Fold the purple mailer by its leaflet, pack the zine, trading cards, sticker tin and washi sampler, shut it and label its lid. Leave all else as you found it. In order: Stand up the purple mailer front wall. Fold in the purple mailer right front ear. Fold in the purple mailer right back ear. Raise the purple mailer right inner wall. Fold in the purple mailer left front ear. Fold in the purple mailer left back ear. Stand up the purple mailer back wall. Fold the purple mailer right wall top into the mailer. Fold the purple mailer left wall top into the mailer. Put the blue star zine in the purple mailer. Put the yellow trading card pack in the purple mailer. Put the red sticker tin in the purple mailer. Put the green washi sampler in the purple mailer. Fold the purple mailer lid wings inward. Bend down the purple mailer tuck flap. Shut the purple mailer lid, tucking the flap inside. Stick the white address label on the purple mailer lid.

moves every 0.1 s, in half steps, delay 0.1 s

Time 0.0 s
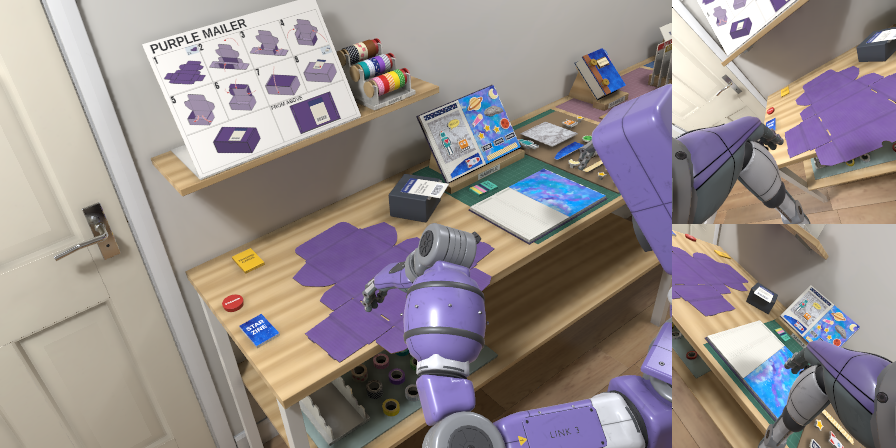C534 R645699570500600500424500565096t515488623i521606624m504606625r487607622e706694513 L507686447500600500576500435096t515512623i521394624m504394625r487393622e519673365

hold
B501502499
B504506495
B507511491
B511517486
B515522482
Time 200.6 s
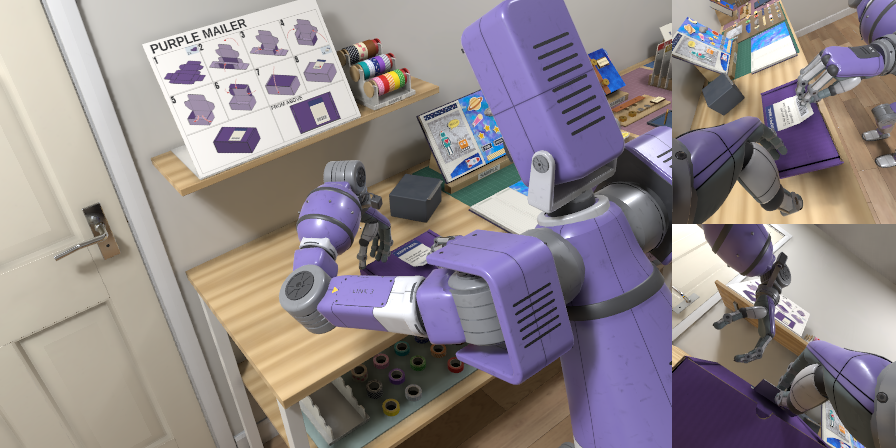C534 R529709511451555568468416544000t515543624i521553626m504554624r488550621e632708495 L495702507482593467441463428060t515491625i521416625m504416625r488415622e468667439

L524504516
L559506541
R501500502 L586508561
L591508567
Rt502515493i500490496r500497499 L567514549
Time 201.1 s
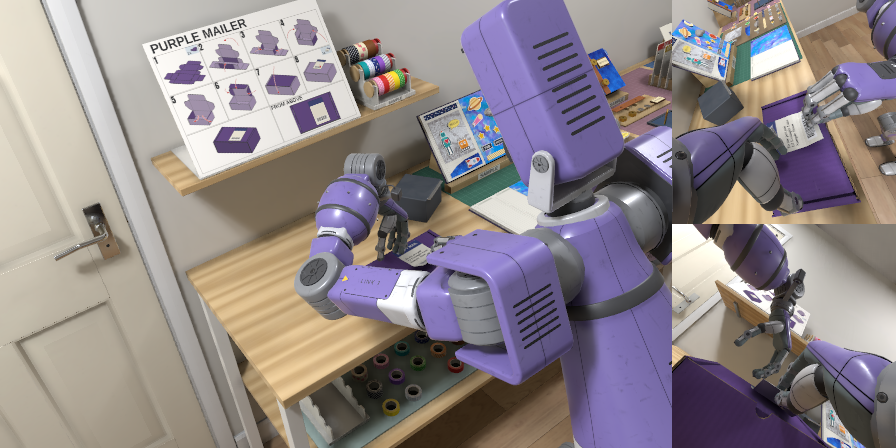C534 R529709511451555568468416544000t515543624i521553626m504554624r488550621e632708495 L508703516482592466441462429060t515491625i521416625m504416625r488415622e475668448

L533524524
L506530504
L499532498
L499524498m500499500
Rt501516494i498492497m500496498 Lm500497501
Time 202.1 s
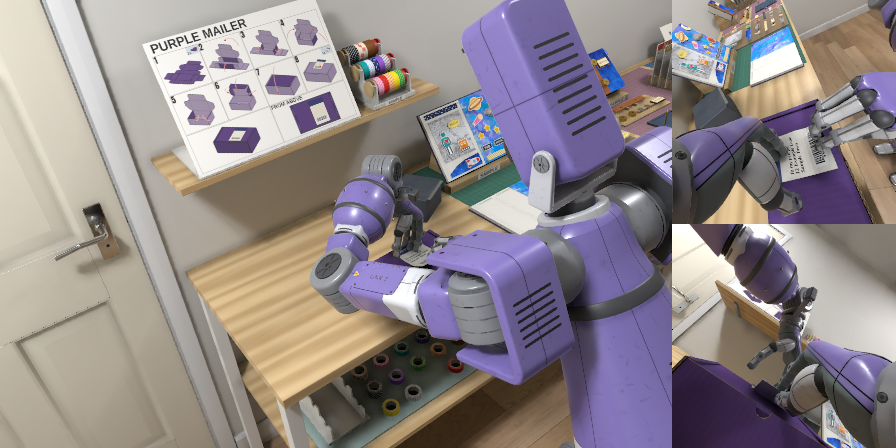C534 R529709511451555568468416544000t515542624i520553626m504553624r488549621e632708495 L515708521483593469441465427057t515491625i521419625m504419624r488417621e481670454

R494482511t500499500i500501500m500501500r500501500 Li500493501m500492502
R494482511t500499500i500502500m500502500r500503501 Li500492501m499491502
R496488506t500498500i500503500m500503500r500503501 Lr500496501
R502494499t500497500i500504500m500504500r500504500 L497520497i500491500m499490502
R506498493t500491499i500510500m500509500r500514500 Li500490500
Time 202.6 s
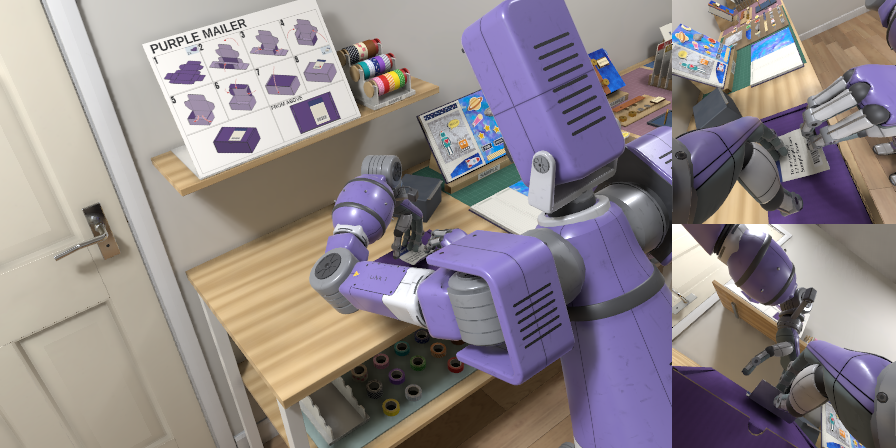C534 R528705513451555568468416544003t515538624i521555625m504556624r488551621e631707496 L514708521483593469441465427058t515491625i521419626m504418625r488415621e481670453

R508500488t499484499i500514500m500514501r500519501 Lm500490502
R509500486t499484499m500511501r500515500 Li501489500m500489502
R512498480t499488499r500508500 Li501489499m499489501r499497500
R516498474500500500500t499492499 Lm499488501
R518498474 Li499489499m498488501
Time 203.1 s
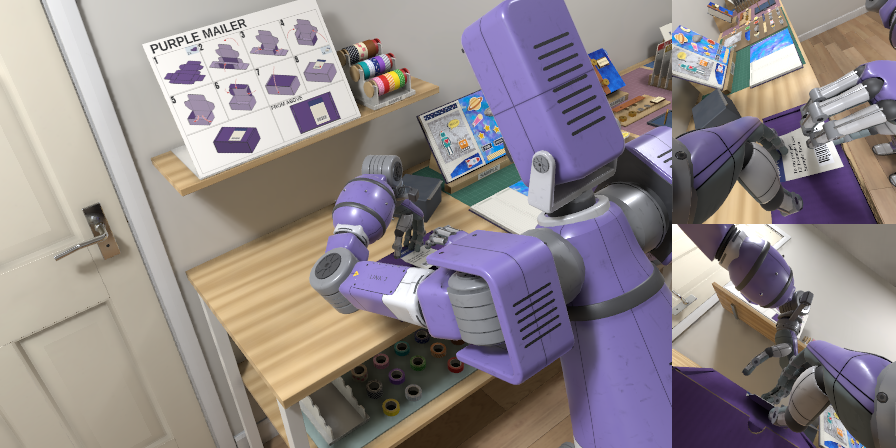C534 R530705510451554568468416544035t515520624i521570625m504570625r488570621e632708495 L515708521483593469440465428059t515491625i522417626m505418625r488414622e481670454

R516498476t500497499 Lm498488502
Li498490500m498488502r500501500
Rt500499500 Li498491500m498488502r500502500
Rt500504501
Rt500506501 Lm499489502r500502500
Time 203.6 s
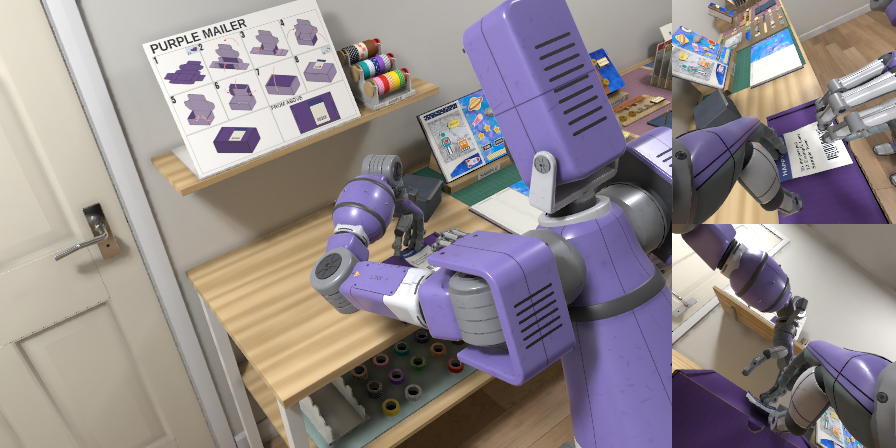C534 R533705506451554568468416544038t515517623i521570625m504570625r488571621e634708493 L515707521483594469440465428061t515491625i521414625m503415625r487414622e481670454

hold
Li498493500
R497504503
R495504504 Lm500489502
hold
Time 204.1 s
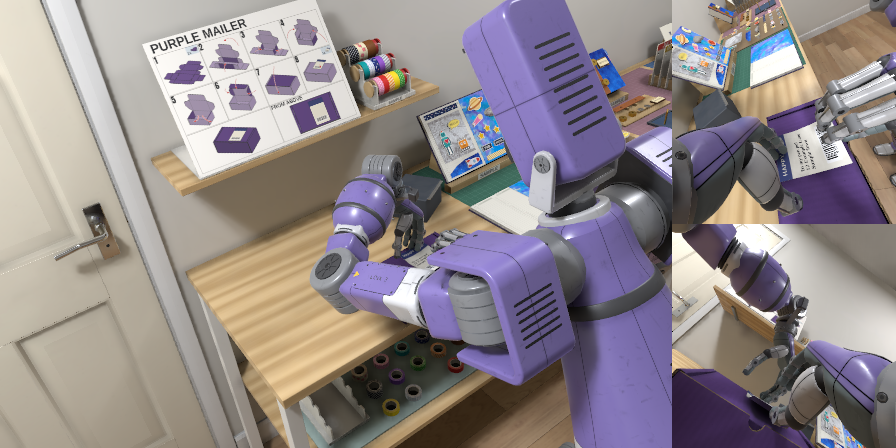C534 R533705506451554568468416544032t515523624i521570625m504570625r488571621e634708493 L515707521483594469440465428061t515491625i521415626m503416625r487415622e481670453

hold
Li498494499
R499502503
R502502499 Lm501489502
R505502496 Li499495500
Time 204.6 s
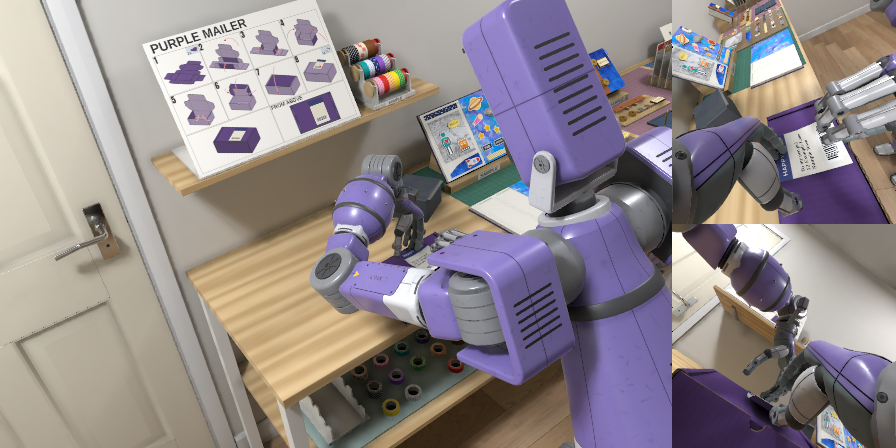C534 R533705507451554568468416544032t515523624i521570625m504570625r488571621e633709493 L515708521483594469440465428061t515491625i520414625m504416625r487415622e481670454

R509502490 Lm500488503
R510502487
Re503498501 Li500496501
hold
R499500503 Li501497500
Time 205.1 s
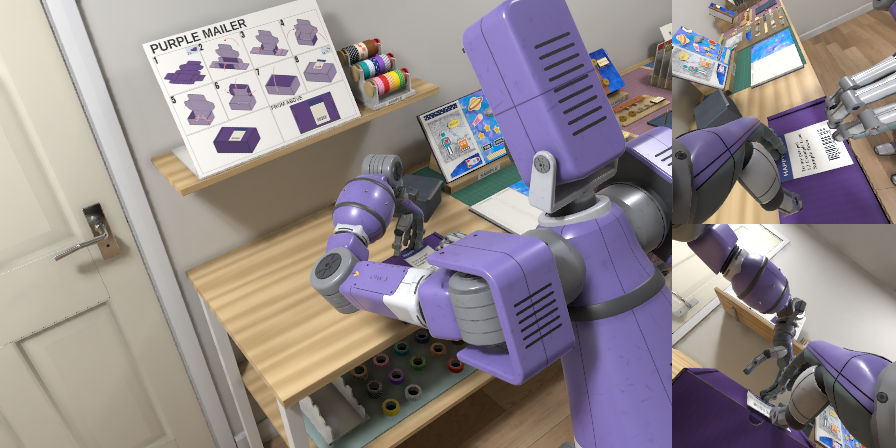C534 R535705504451554568468416544032t515523624i521570625m504570625r488571621e635709492 L515707521483594470440466427061t515491625i520414626m504416626r487415622e481670454

hold
R500502500 L493522494i501497500
R509502494 L493508494m499487502
R521502488 L497494493i501498500
R530500488 L511492479494502502500i500501500m498488501
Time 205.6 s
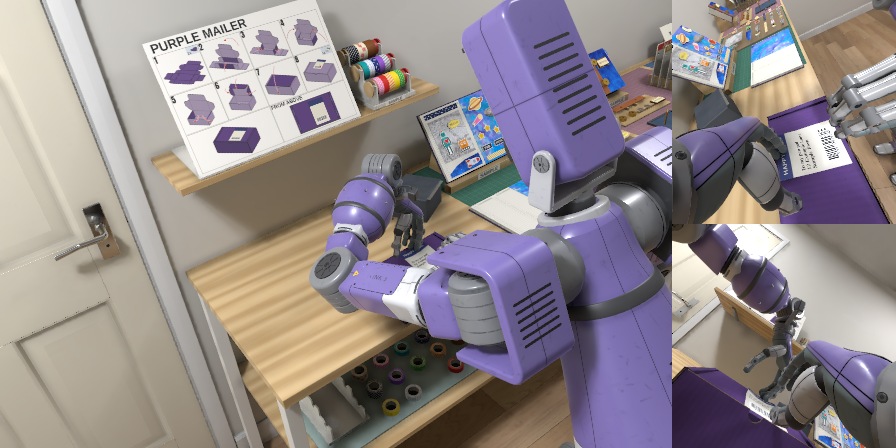C534 R536705503451554568468416544032t515523624i521570625m504570625r488571621e636709492 L514707521482593469441465428063t515491625i521412626m505414626r487415622e481670454

R532500494 L528494461i500503500m499491500e489500487
R533500498 L535498452496504501500i500503500m500497499
R532500500 L536502454498504501500m500501500
R534502504 L525510466m501509499
R530500510 L512518482i500501500m501510499
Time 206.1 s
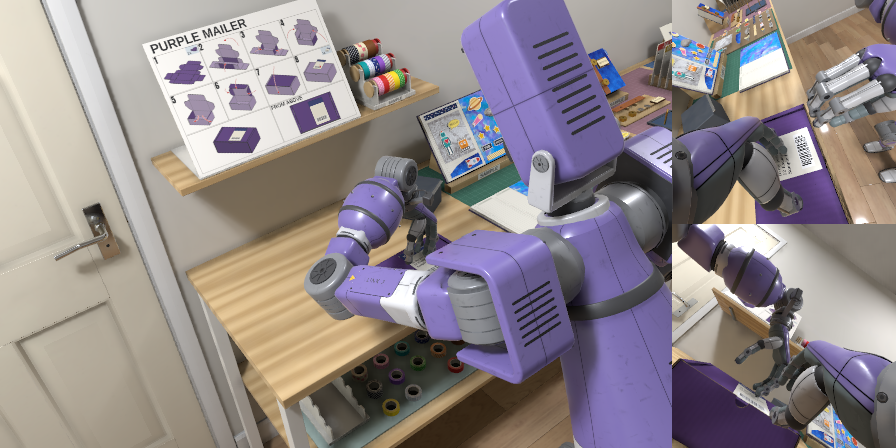C534 R545705502451554568468416544032t515523624i521570625m504570625r488571621e644706491 L522706511481593468439463430066t515491625i521415626m503405627r487415622e478671450

R518500508 L503522492m501509499
L501520497m500505499
R500502500 L499504496
L501490491
L514486471i500499500m500499501
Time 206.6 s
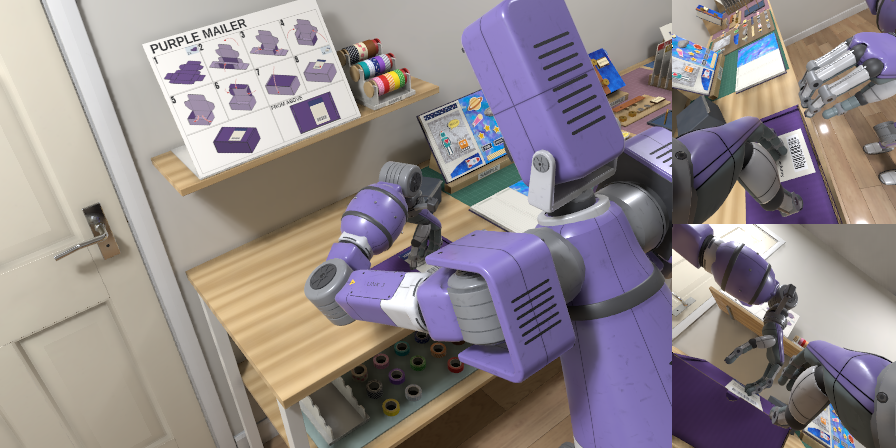C534 R548705503451554568468416544032t515523624i521570625m504570625r488571621e648703492 L523708510481593468439463430059t515491625i521416625m504418625r487416622e478673449

L530490456m500498501
L526506462
L512518482
L502522495
L500518500
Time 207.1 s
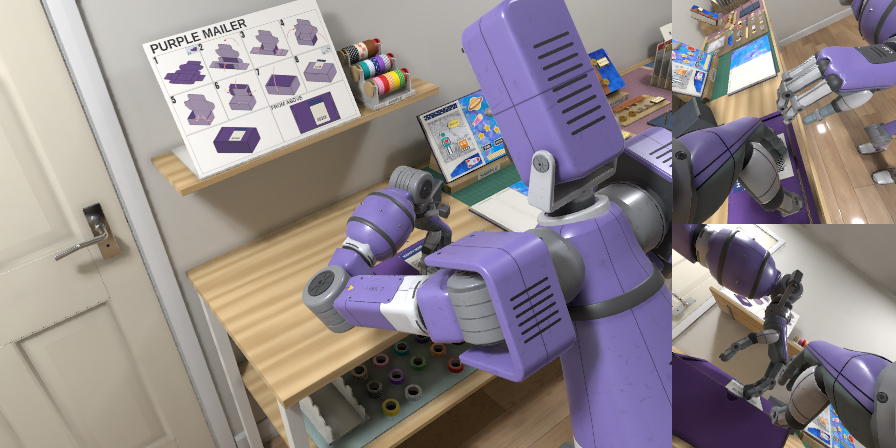C534 R548705503451554568468416544032t515523624i521570625m504570625r488571621e648703492 L528708502481593468439463430060t515491625i521416625m504417625r487416622e477674447

L497516499
L497512497m500497501
L497494497m500495501r500498500
L493472494i500497501
L473442481
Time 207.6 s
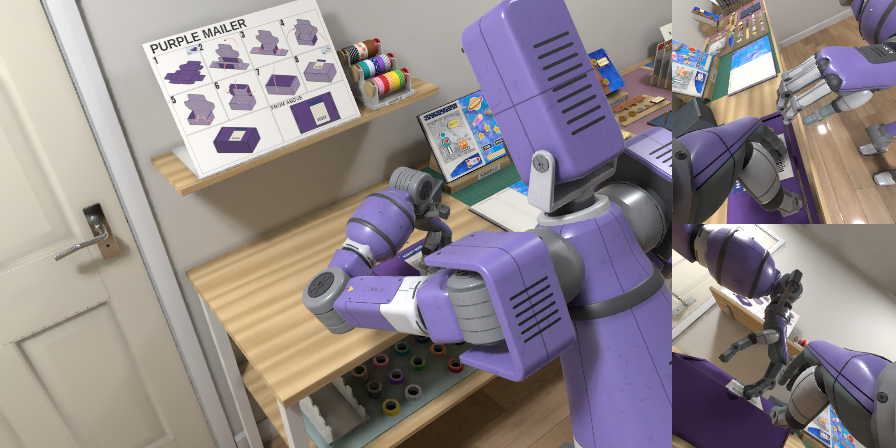C534 R548705503451554568468416544032t515523624i521570625m504570625r488571621e648703492 L528707502481593468439463430060t515491625i521416625m504415625r487415622e477675446

L450426460i501500500m500501500
L429438440i500501500
L420458426
L415470420e446478407
L423476423e455476408
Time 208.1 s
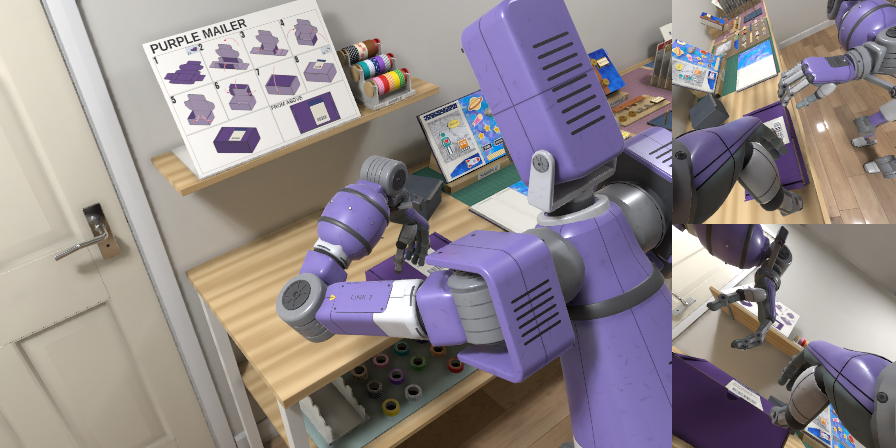C534 R548705503451554568468416544032t515523624i521570625m504570625r488571621e648703492 L512693488481593468439463430061t515491625i521416626m504415626r487415622e467668435

L451484451
hold
hold
hold
hold
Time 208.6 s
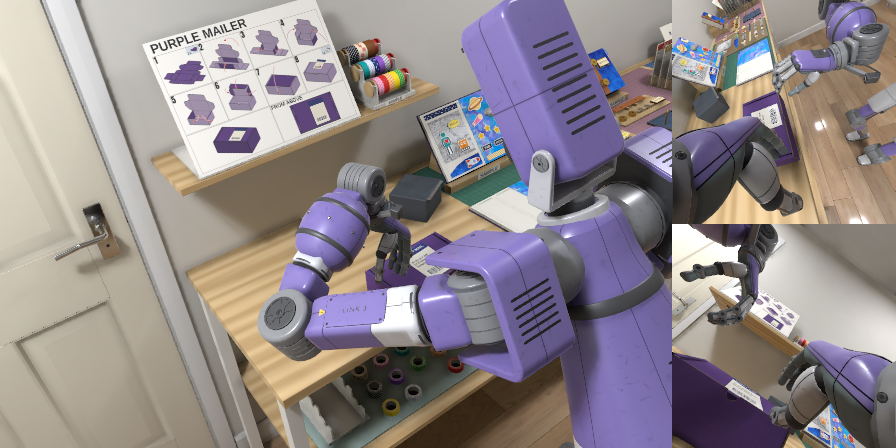C534 R548705503451554568468416544032t515523624i521570625m504570625r488571621e648703492 L503690480481593468439463430060t515491625i521416626m504415626r487415622e461665422

hold
R501500497
R503498497
hold
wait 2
R502502499t500495500i500505500m500505500r500505500 L472496477t500505500i500494500m500494500r500495500
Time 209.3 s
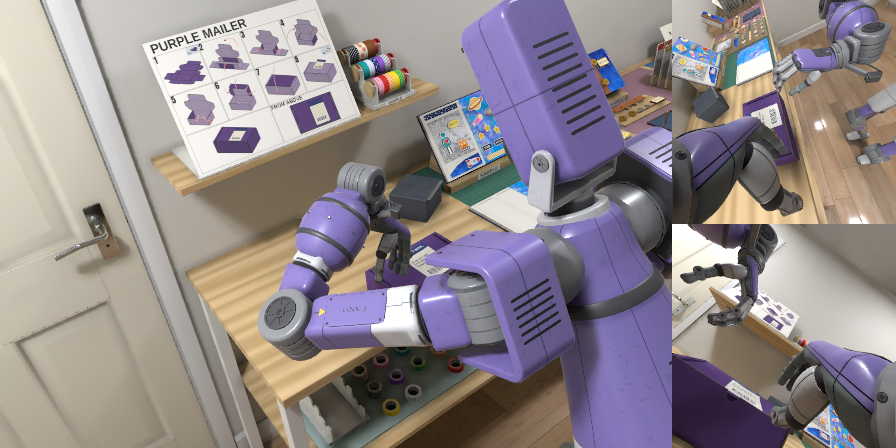C534 R548705503451554568468416544032t515523624i521570625m504570625r488571621e648703492 L503690480481593467439463430060t515491625i521416626m504415626r487415622e461665423

R506504500t500490500i500511500m500511500r500511500 L443494454t500511500i500489500m500489500r500489500
R508506499t500485500i500515500m500516500r500514500 L427492440t500516500i500485500m500485500r500487500
R507506502t500483500i500517500m500517500r500516500 L431492443t500516498i500487499m500484499r500484500
R508504503t500482500i500517500m500517500r500516500 L431490445i500490498
R507504502t500482500i500516500m500517500r500517500 L431490445m500494500
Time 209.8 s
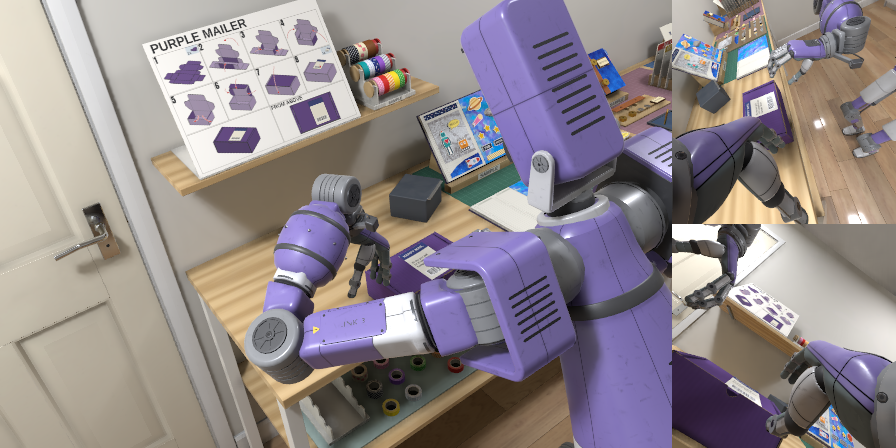C534 R550706503451554568468416544063t515508624i521586626m504586625r488586622e650702491 L490689469481593468439463430093t515508624i521399626m504400626r487400622e458662407

R508504499t500485499i500511500m500515500r500515500 L431492443
R507506502i500508499 L435492448
L459494467
hold
R500500500
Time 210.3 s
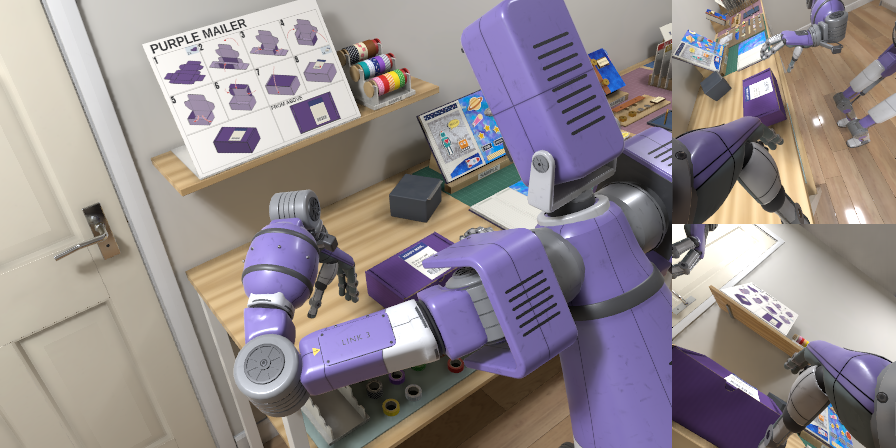C534 R551707503451554568468416544096t515488623i521605624m504606626r487606622e652701492 L474686456481593468439463430096t515512623i521394624m504393626r487394622e457656388

hold
L500500500
hold
hold
hold
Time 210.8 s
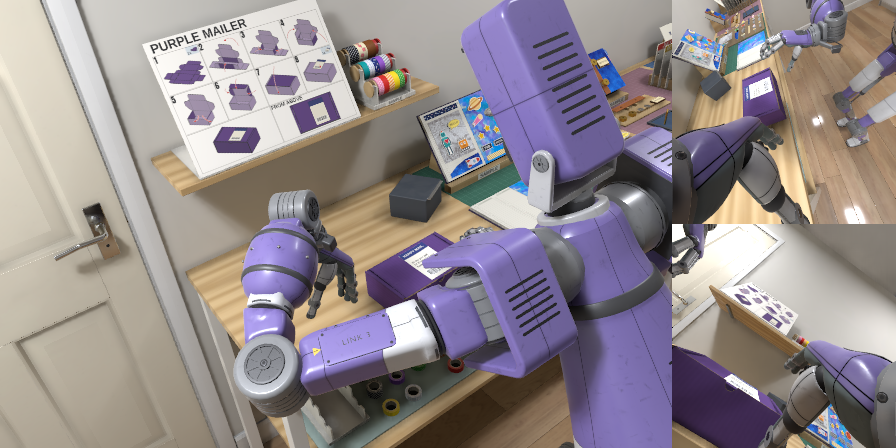C534 R552707503451554568468416544096t515488623i521604625m504606626r487606622e652701491 L474686456481593468439463430096t515512623i521394624m504393626r487394622e457656388

hold
hold
hold
hold
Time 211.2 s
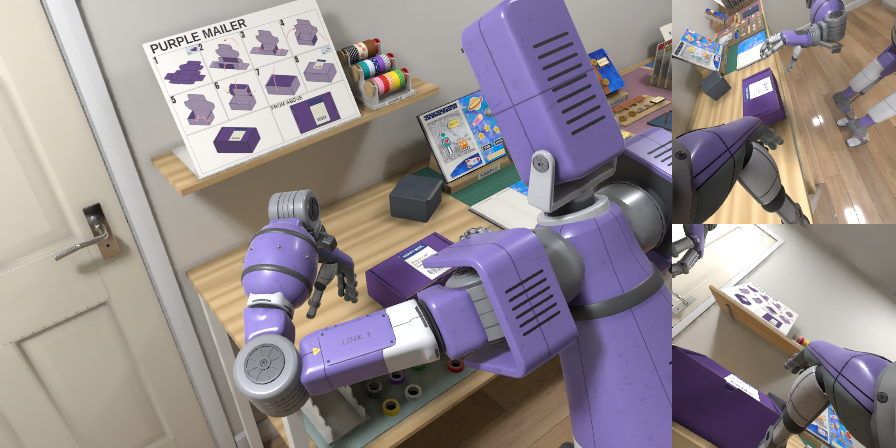C534 R552707503451554568468416544096t515488623i521604625m504606626r487606622e652701491 L474686456481593467439463430096t515512623i521394624m504393626r487394622e457656388

hold
hold
hold
hold
hold
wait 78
done
